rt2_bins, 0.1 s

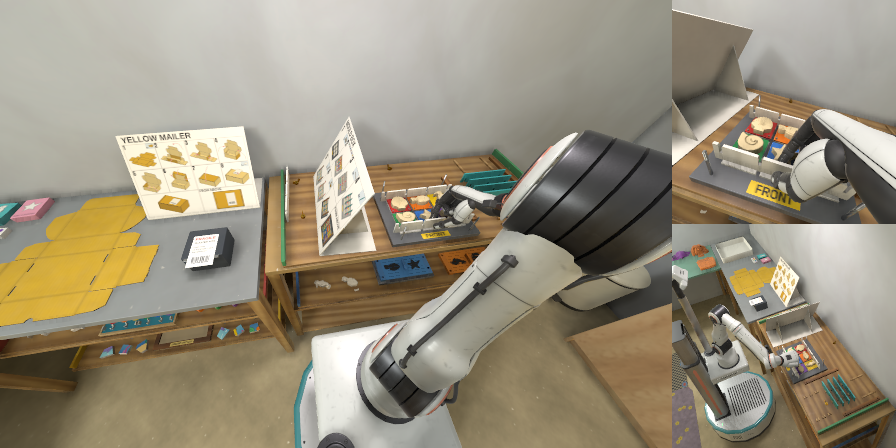R 459 -278 72, 10 40 -91, 99 -7 8, 3, tips 21 48 176, 23 82 177, 9 62 100, -14 57 90, -31 56 80. Base. Camera 16 143 652, 64 -10 -76, -16 -99 0

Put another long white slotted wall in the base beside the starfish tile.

0 128 128 128 128 128 128 242 128 128 128 128 129 128 128 128 129 128 128 129 128 128 128 128 128 128
